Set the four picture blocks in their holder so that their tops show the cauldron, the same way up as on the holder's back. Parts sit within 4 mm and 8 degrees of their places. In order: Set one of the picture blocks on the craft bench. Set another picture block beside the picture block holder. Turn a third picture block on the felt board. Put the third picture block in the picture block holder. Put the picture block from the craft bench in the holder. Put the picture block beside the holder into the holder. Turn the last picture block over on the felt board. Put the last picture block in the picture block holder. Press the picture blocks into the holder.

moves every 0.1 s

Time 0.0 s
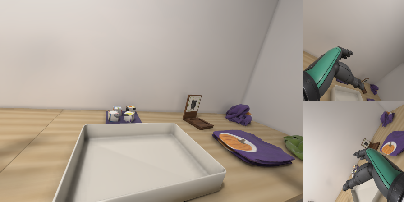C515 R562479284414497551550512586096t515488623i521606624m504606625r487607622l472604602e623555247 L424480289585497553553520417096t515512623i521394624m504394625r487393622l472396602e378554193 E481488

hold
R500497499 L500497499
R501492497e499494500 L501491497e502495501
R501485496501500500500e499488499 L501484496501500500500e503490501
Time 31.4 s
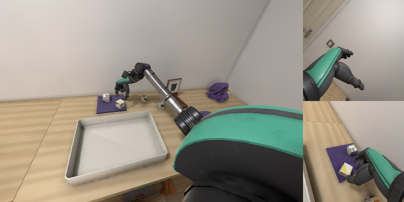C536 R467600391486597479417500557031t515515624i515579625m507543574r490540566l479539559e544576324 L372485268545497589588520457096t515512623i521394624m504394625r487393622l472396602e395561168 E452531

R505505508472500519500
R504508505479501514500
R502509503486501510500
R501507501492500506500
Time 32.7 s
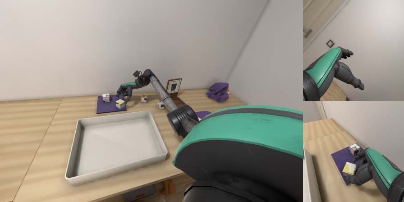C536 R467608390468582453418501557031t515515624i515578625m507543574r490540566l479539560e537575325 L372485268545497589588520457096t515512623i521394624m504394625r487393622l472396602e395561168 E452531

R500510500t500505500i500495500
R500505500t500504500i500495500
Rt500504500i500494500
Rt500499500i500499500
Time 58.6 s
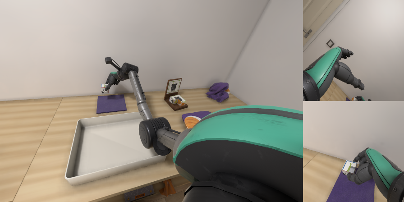C536 R443592402445582485473499596021t515521624i515571625m506544565r490541558l478540552e511581314 L373485268545497589588520457096t515512623i521394624m504394625r487393622l472396602e395561168 E452531

R502451497500520500500i502487497m500501498r500501498
R505460496499527501500l500501499e497502496
R508478494499533501500m500501499r500501499e502509493
R511497494500538500500e505513491
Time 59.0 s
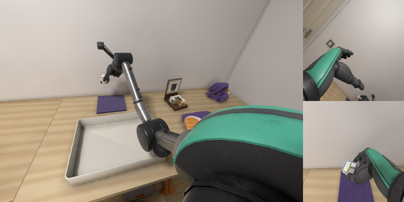C536 R445578401443582507512500599022t515521624i515571625m506545563r490542556l478542551e510582313 L372485268545497589588520457096t515512623i521394624m504394625r487393622l472396602e395561168 E452531

R513515493500542500500e505514489
R514527492500545500500e505510492
R515534492500547501500e500505494
R516538493500547500500e493497499
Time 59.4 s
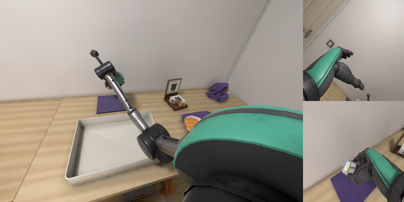C536 R452588400458581540569500573022t515521624i515571625m506545563r490542556l478542551e511587309 L372485268545497589588520457096t515512623i521394624m504394625r487393622l472396602e395561168 E452531

R516537495500547500500e482489500
R516536496499547500500e471481500
R514533496499543500500
R511528496499537500500
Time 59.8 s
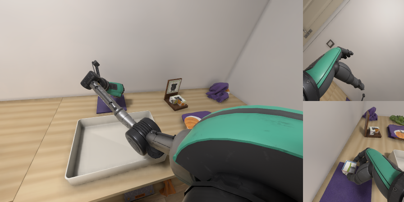C536 R459602398489582557598500519022t515521624i515571625m506545563r490542556l478542551e502581309 L372485268545497589588520457096t515512623i521394624m504394625r487393622l472396602e395561168 E452531

R509521497500529500500
R507514497500520500500
R505508498500512500500
hold
